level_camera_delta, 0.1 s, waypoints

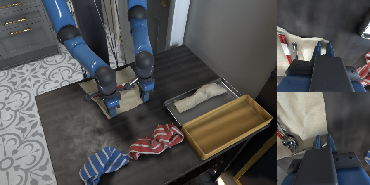R -124 776 555, 1 100 0, 46 0 -89, 21. L 21 777 642, 0 100 0, 46 -1 -89, 19. Base. Camera 790, 0 76 65, 100 1 0

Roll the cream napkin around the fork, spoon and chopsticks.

R500502500500499500495 L500506501500499500496 B500500500
